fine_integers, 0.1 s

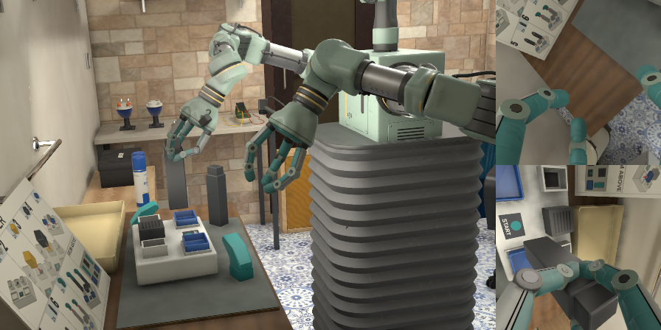R 583 71 1047, 59 1 -81, 72 -48 51, 21, tips 0 -5 145, 5 3 146, -38 22 146. L 442 411 1066, 59 5 -81, -32 -90 -29, 62, tips 0 72 147, 17 -10 147, -21 -12 147. Base. Camera 616 1320 1334, -16 -96 -25, -98 18 -5
58260,7137,104652,23437,14007,7716,2064,0,-540,14539,489,338,14610,-3785,2169,14631,44181,41065,106643,-27602,6053,-8785,6173,0,7250,14704,1672,-992,14685,-2134,-1234,14682,0,0,0

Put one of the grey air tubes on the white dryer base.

63481,3718,104643,23306,14319,7834,602,0,1360,13313,-1945,-1134,12487,-1006,637,13652,44119,41084,106653,-27604,6049,-8794,6186,0,7244,14708,1666,-978,14689,-2119,-1237,14686,-4,0,2
